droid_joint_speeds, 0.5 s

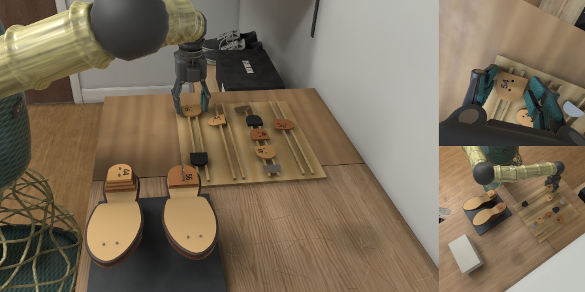R joints 114 8 69 104 -69 -68 -17, 601 192 34, 0 0 -100, 97 25 0, 65. Torso joints 443. Base. Camera 694 -889 655, -1 82 -58, 100 3 3

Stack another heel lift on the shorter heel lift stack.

[0.00, 0.00, 0.00, 0.00, 0.01, 0.00, 0.00, 0.62, 0.000, 0.000, 0.000, 0.000]
